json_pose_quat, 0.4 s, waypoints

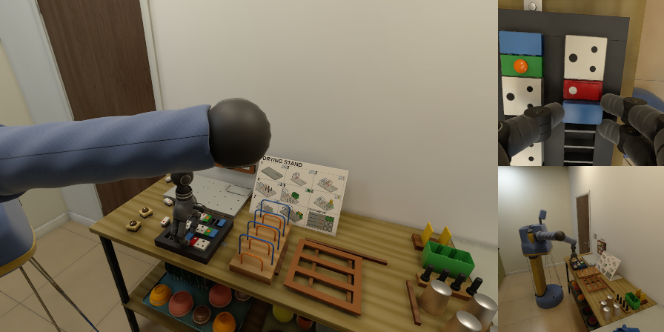R 568 -284 69, -1 -1 -100, -95 -31 1, 38, tips 0 -30 176, 15 31 178, -15 31 178. Base. Camera 168 -915 738, 69 57 -45, 65 -76 2
{"arm": {"position": [0.568, -0.284, 0.069], "rotation": [0.006, 0.808, -0.589, -0.004], "gripper": 0.038, "thumb": [0.000, -0.030, 0.176], "index": [0.015, 0.031, 0.178], "middle": [-0.015, 0.031, 0.178]}, "base": [0.000, 0.000, 0.000]}

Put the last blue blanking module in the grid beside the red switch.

{"arm": {"position": [0.568, -0.284, 0.050], "rotation": [0.005, 0.808, -0.590, -0.003], "gripper": 0.023, "thumb": [0.000, -0.010, 0.169], "index": [0.015, 0.016, 0.174], "middle": [-0.015, 0.014, 0.173]}}
